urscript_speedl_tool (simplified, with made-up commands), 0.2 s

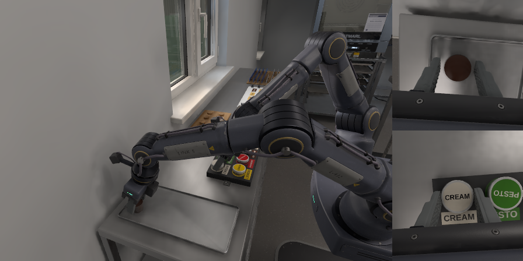R 68 511 665, -39 91 15, 36 0 93, 46. L -195 519 489, -32 94 12, 37 1 93, 48. Base. Camera 556, -1 49 87, 100 3 0

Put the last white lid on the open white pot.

right: speedl(in_tool([0.000, 0.000, 0.000, 0.00, 0.00, 0.00]), a=5)
right: rq_move(113)
left: speedl(in_tool([0.000, 0.000, 0.000, 0.00, 0.00, 0.00]), a=5)
left: rq_move(173)
set_base([0.000, 0.000, 0.00])
